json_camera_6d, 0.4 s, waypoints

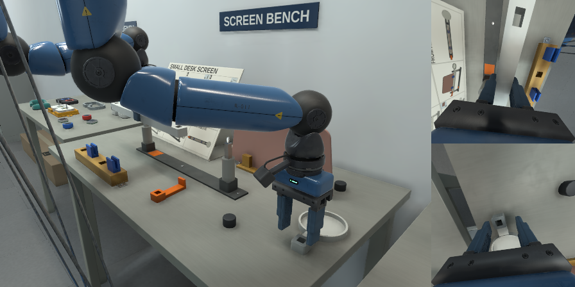R 155 161 577, 2 94 33, -65 -24 72, 53. L -226 -87 956, 2 94 33, -77 23 -59, 31. Base. Camera 387, -2 -94 -33
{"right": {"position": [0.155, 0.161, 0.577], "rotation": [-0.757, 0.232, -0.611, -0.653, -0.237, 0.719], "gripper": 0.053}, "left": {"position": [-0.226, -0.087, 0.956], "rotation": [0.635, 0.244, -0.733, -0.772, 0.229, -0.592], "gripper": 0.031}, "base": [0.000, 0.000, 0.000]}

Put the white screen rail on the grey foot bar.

{"right": {"position": [0.156, 0.161, 0.576], "rotation": [-0.757, 0.232, -0.611, -0.653, -0.238, 0.719], "gripper": 0.053}, "left": {"position": [-0.142, -0.100, 0.907], "rotation": [0.656, 0.240, -0.715, -0.754, 0.234, -0.613], "gripper": 0.000}, "base": [0.000, 0.000, 0.000]}
